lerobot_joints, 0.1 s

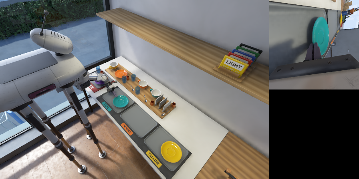R joints -100 69 117 137 75 54 154, 496 -79 37, 0 -84 -55, 0 -55 84, 3. Torso joints 632. Base. Camera 17 -912 1123, 46 52 -72, 75 -66 1
{"j1.pos": -100.4, "j2.pos": 68.8, "j3.pos": 117.4, "j4.pos": 137.4, "j5.pos": 75.1, "j6.pos": 54.5, "j7.pos": 154.4, "grip.pos": 3, "t1.pos": 632.4, "forward.pos": 0.0, "left.pos": 0.0, "turn_left.pos": 0.0}

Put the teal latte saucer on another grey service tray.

{"j1.pos": -100.4, "j2.pos": 68.7, "j3.pos": 117.4, "j4.pos": 137.4, "j5.pos": 75.1, "j6.pos": 54.5, "j7.pos": 154.4, "grip.pos": 0, "t1.pos": 632.4, "forward.pos": -0.1, "left.pos": 0.0, "turn_left.pos": 0.0}
